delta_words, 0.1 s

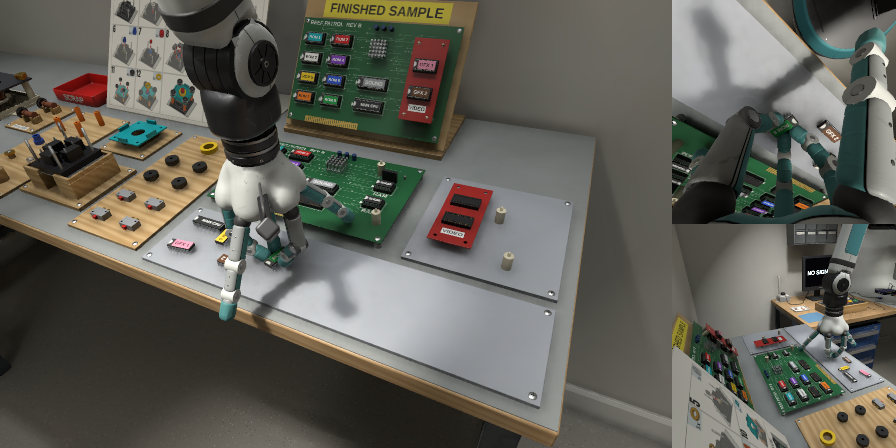R -108 390 417, 0 100 -1, -76 0 65, 14, tips 0 -15 146, 105 -34 136, 8 12 146, -9 13 146, -106 -34 135. Camera 406, -5 64 77, 100 7 0

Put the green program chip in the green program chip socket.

R left 2 up 24 away 4 cw 2 close 14t500508496i496501503m496495497r503495497l506502505
